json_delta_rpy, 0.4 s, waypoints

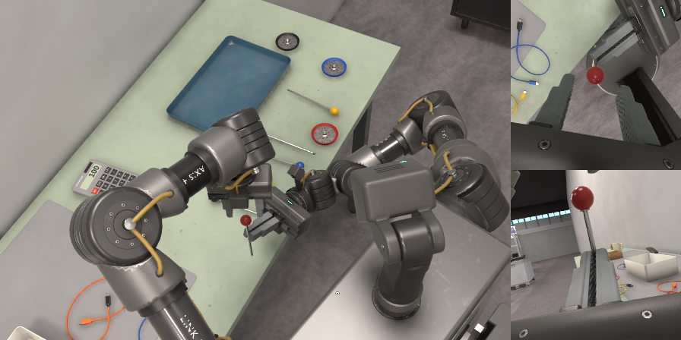R 390 -40 1040, 5 94 34, 100 -6 0, 4. L 389 -31 1145, 0 0 -100, -77 -64 0, 45. Camera -100 374 2199, 42 -38 -83, -75 -66 -7

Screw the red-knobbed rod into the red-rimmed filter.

{"right": {"position": {"x": 0.6, "y": 0.7, "z": 0.0}, "rotation": {"roll": -0.1, "pitch": 0.0, "yaw": -0.1}, "grip": 0.00}, "left": {"position": {"x": 1.8, "y": 0.4, "z": -47.3}, "rotation": {"roll": 0.0, "pitch": 0.1, "yaw": -0.1}, "grip": 0.31}}
